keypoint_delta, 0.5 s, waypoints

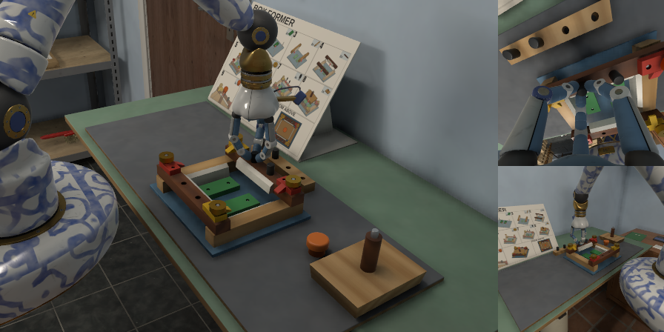R 29 521 930, 2 100 -2, -31 -1 -95, 11, tips 0 -12 146, 13 8 146, -11 6 146. Base. Camera 609, 2 51 86, 100 -3 0

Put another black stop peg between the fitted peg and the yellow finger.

R500501500503499511497499490t500494500i504502500m495503500 B500500500
